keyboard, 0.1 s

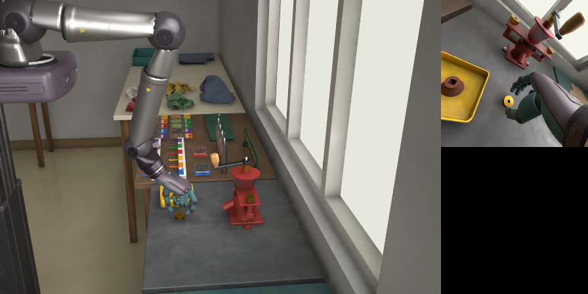R -124 714 1236, 0 100 0, 99 0 -10, 38, tips 15 20 124, 24 73 125, 6 74 125, -10 40 66, -22 39 60. Base. Camera 751, 0 38 92, 100 0 0

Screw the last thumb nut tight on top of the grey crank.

> a1 f4 e1 x10
